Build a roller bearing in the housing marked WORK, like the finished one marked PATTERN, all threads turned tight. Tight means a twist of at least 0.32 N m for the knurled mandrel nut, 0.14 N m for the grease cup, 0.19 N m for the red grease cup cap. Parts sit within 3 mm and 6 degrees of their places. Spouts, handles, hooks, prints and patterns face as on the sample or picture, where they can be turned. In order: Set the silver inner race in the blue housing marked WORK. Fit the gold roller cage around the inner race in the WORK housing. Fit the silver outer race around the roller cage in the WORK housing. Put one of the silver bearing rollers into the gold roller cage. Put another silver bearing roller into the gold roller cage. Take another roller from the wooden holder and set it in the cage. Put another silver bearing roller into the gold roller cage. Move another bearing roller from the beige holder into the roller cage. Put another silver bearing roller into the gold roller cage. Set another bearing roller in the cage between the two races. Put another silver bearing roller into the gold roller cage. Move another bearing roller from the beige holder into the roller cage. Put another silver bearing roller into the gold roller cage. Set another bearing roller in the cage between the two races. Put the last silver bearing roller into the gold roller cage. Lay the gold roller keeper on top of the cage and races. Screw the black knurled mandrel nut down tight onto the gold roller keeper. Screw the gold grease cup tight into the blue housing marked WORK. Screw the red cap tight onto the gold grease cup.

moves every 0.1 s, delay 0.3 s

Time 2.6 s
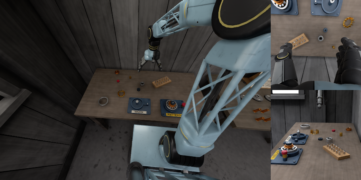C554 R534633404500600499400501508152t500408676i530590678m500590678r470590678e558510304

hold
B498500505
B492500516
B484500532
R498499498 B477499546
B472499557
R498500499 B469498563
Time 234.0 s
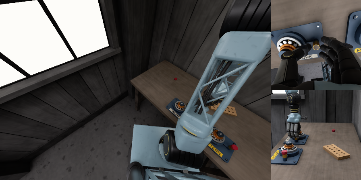C554 R626692329500600499544499410028t500473676i530525678m500525679r470524678e575519320

R500500500500445501500
R500500500500444500500
R500500500500443500500
R500499499500443500500
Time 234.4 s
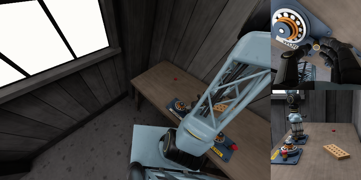C554 R626692329500600499598500480028t500473676i530525678m500525679r470524678e582516313

R501499499500444500500
R501500500500444501500
R500500500499443501500
R500500500500443500500
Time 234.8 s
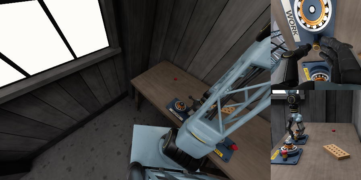C554 R626692329500600499585500553028t500473676i530525678m500525679r470524678e588515306

R500500500500443500500
R500500499500443500500
R500500500500443500500
R500500500500444500500
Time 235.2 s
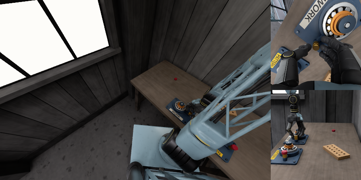C554 R626692329500600499505501600028t500473676i530525678m500525679r470524678e594515300

R500500500500444500500
R501500500500443501500
R501500500500444501500
R500500500500447500500
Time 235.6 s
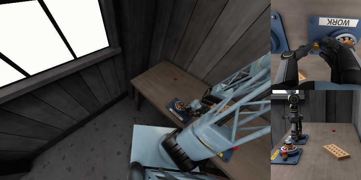C554 R626692329500600499428501569028t500473676i530525678m500525679r470524678e600515294

R499500501500454500500t500504500i500497500m500495499r500497500
R499500501500465500500t500505500i500495500m500494499r500495500
R500500500500478500500t500505500i500495500m500494500
R500500499500491500500t500502500i500495500m500496500r500495500
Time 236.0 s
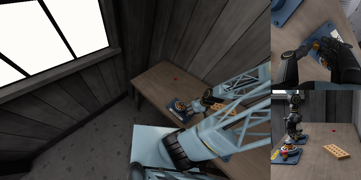C554 R626692329500600499400500495028t500474676i530525678m500525679r470524678e607516288

R500500500500504500500t500506498i500498499m500498499r500498499
R500501500500516500500t500516493i500494497m500492496r500494497
R500501500500530500500t500526488i500489495m500487494r500490495
R499500499500542500500t500526488i500489496m500485495r500490496
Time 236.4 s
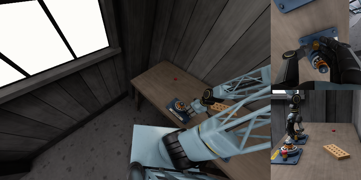C554 R626692329500600499405499468020t500477676i530519678m500520679r470518678e610517285

R498499499500551500500t500525488i500492497m500483494r500492497
R497499499500556500500t500525488i500495499m500481494r500495499
R497499500500557500500t500523489i500498500
R497499500500558500500t500522491i500500501m500482494r500500501
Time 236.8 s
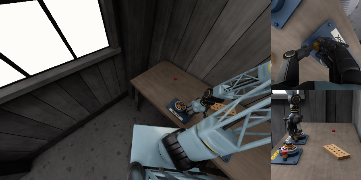C554 R626692329499600499401500517017t500481675i530509674m500521678r470509673e607516288

R497499501500558499500t500519492i500502501m500483494r500502501
R497499501499558499500t500517493i500503501m500484495r500503501
R498500501499558500500t500515494i500504501m500487496r500504501
R498500501500558500500t500513495i500504501r500504502
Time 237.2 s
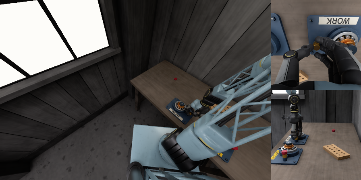C554 R626692329499600500448500585017t500482675i530506674m500522678r470506673e601515294

R498500501500558500500t500512495i500503501
R499500502500558500500
R499500502500558500500i500500501m500485496
R500500501500558500500
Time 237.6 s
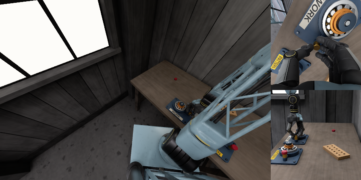C554 R626692328499600499531501595017t500481675i530510675m500522678r470510675e595515300

R500500501500558500500
R500500501499558500500t500512496
R500500501499557500500t500511496m500486496
R500500501500555500500t500510496i500501500
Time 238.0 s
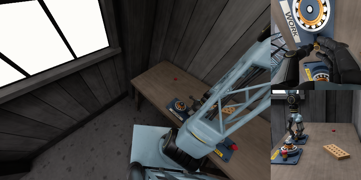C554 R626692329499600500592501538017t500481675i530511676m500522678r470511675e589515306

R500500500500554500500t500509497i500502501m500489497r500501501
R501500499500554500500t500508498r500502501
R500500499500554500500t500507498i500502501m500488497
R500500499500553500500i500502500m500490497r500502500
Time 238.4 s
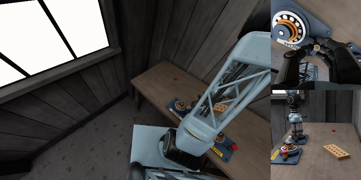C554 R626692329500600499590500456018t500481675i530511676m500522679r470511675e582516313

R500501499500552500500t500506497i500502500m500491497
R499501499500552500500t500505498i500502501m500492498r500502501e479510523
R499501499499552500500r500502501
R499501500499551500500t500508497i500501500m500491497r500501500
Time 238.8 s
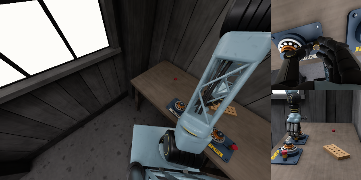C554 R626692329500600500531500405018t500480676i530513676m500521679r470513676e575519320

R499501499500550500500t500510496i500498499m500490496r500499499
R499501499500549500500
R499501499500549500500t500511496r500498499
R499500499500544500500t500506498m500495499r500499500
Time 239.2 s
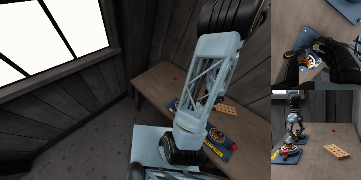C554 R626692329500600499455499411018t500479676i530515677m500521679r470514677e566523330

R499500499500534500500t500499500i500501500m500499500r500501500
R499501498500522500500i500502500m500501500
R499501498500510501500t500499500r500502501
Rt500499500i500503501m500501500r500502501
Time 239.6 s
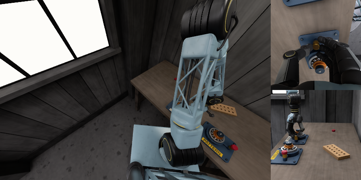C554 R626692329500600499409500458019t500479676i530513676m500521679r470513676e559529338

Rm500502500r500503500
Rt500496500i500506500m500505500r500506500
Rt500495500i500507501m500503500r500507501
Rt500496499r500507501
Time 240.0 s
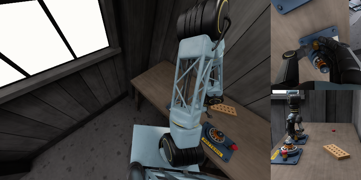C554 R626692329500600500404499472022t500477676i530516677m500522679r470515677e557531340

Rt500499500i500504501
Rm500499500r500503501
Rt500501500i500502500
R500500500500494500500
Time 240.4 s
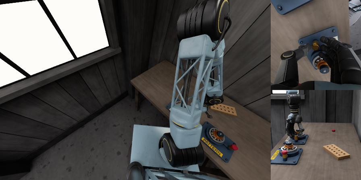C554 R626692329499600499404499472029t500472676i530522678m500525679r470522677e557531341

R500500500500484500500
R500500500500471500500
R499499500500460500500
R500499500500454500500
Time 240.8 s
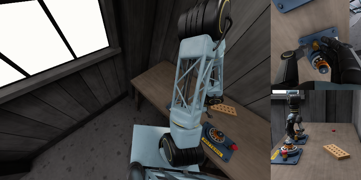C554 R626692329500600499406499465028t500473676i530524678m500524679r470524678e557530340

R500500500500452500500
R500500501500451500500
R499500500500451500500
R500499500500450500500
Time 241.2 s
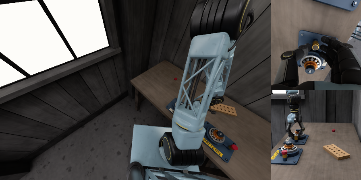C554 R626692329500600499436499424028t500473676i530524678m500524679r470524678e563526334

R500500500500449500500
R500500500500449500500
R500499500500447500500
R499499500500446500500
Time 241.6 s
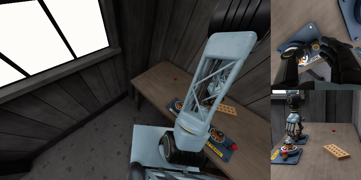C554 R626692329500600499514499401028t500473676i530524678m500524679r470524678e571521325

R499500500500446501500
R500500499500446501500
R501500499500446500500
R500500499500446500500
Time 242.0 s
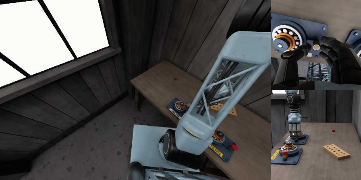C554 R626692329500600499581499441028t500473676i530524678m500524679r470524678e578518317

R500500500500448500500
R500500500500452501500
R500499500500461501500
R500499500500472500500t500502500i500499500m500497500r500498500
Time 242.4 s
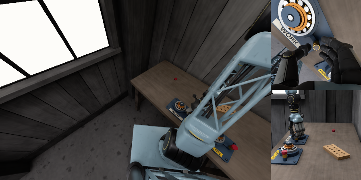C554 R626692329500600499598500519028t500473676i530524678m500524679r470524678e585516310

R500500500500486500500t500505500i500495500m500494500r500495500
R500500500500496500500t500505500m500494500r500495500
R500500500t500505500i500495500m500499499r500495500
Rt500505500i500495500r500495500
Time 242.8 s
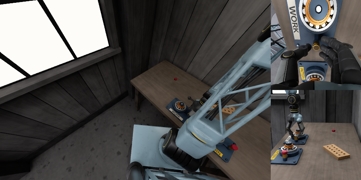C554 R626692329500600499576501565026t500474676i530524678m500523679r470524678e589515306

Rt500501500i500495500r500495500
Ri500495500r500495500
Ri500495500r500495500
Ri500495500r500495500
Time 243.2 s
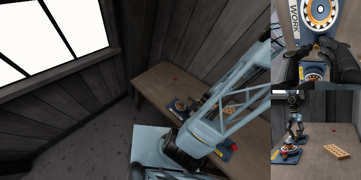C554 R626692329500600499575501566021t500479676i530518678m500523678r470517678e590515306

Ri500495500m500499500r500495500
Ri500495500r500494500
Rt500501500i500498500r500499500
Rt500511496i500496498m500494498r500496498
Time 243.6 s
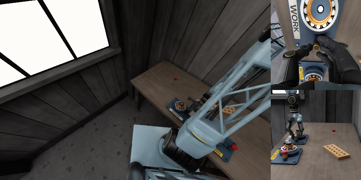C554 R626692329500600499575501566021t500478676i530512678m500523678r470512678e590515306

Rt500522491i500491496m500488496r500491495
R500500500500501500500t500529486i500487494m500483494r500487493
R501500501500510500500t500526487i500490495
R501499501500521500500t500525487i500493497m500480493r500493497
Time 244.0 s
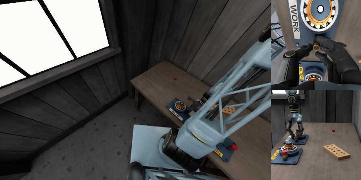C554 R626692329500600499575501566019t500480676i530508677m500523678r470507677e590515306

R501499502500534500500t500524488i500497499m500479493
R502500502500545500500r500499500
R501499502500552500500m500478492r500499500
R501499503500555500500m500477492
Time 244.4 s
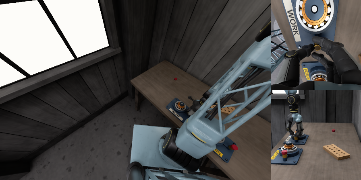C554 R625692328500600499587501549017t500484675i530496672m500524678r470495671e589515307

R502499505500556499500
R503499507500556499500
R505499508500554499500t500523487m500481494
R507499508501551499500t500522488
